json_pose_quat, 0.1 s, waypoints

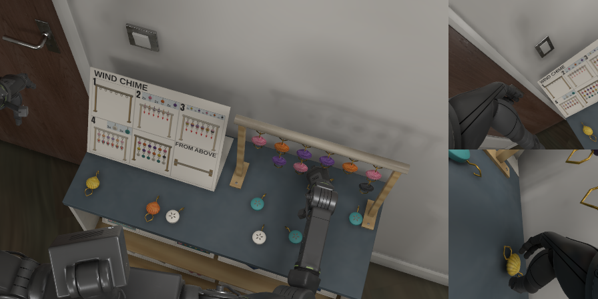R 580 -443 791, 25 -38 -89, 86 51 2, 43, tips 12 12 104, 20 67 105, 5 67 106, -8 34 56, -18 33 50. L 478 308 1237, 0 0 -100, -100 0 0, 81, tips 13 10 103, 18 -89 104, 3 -90 105, -11 -90 102, -24 -88 86. Base. Camera -169 -264 2455, 44 7 -90, 15 -99 0
{"right": {"position": [0.580, -0.443, 0.791], "rotation": [0.210, 0.482, 0.844, -0.108], "gripper": 0.043, "thumb": [0.012, 0.012, 0.104], "index": [0.020, 0.067, 0.105], "middle": [0.005, 0.067, 0.106], "ring": [-0.008, 0.034, 0.056], "little": [-0.018, 0.033, 0.050]}, "left": {"position": [0.478, 0.308, 1.237], "rotation": [0.001, 0.708, -0.707, -0.001], "gripper": 0.081, "thumb": [0.013, 0.010, 0.103], "index": [0.018, -0.089, 0.104], "middle": [0.003, -0.090, 0.105], "ring": [-0.011, -0.090, 0.102], "little": [-0.024, -0.088, 0.086]}, "base": [0.000, 0.000, 0.000]}

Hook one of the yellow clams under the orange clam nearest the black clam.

{"right": {"position": [0.588, -0.444, 0.793], "rotation": [0.187, 0.495, 0.841, -0.109], "gripper": 0.042, "middle": [0.005, 0.066, 0.106]}, "left": {"position": [0.477, 0.308, 1.237]}}
